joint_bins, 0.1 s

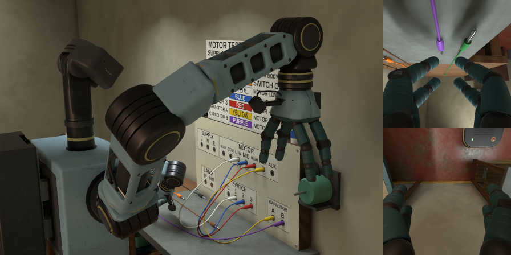R joints 18 136 4 93 -42 109 95, 320 -419 444, 0 0 -100, 0 100 0, 112, tips 19 -66 131, 19 66 131, -19 66 131, -19 -66 131. L joints 57 68 -76 99 35 -107 36, 434 515 63, -6 76 -64, -100 -8 0, 22, tips 19 19 131, 19 -19 131, -19 -19 131, -19 19 131. Torso joints 683. Base. Camera -230 -1094 691, 45 87 -20, 89 -46 -3

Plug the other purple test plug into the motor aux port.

128 128 128 128 128 128 128 255 128 128 128 128 128 128 128 128 128 128 128 128 126 125 127 120 126 134 127 50 128 128 128 128 128 128 128 128 128 128 128 128 128 128 128 128
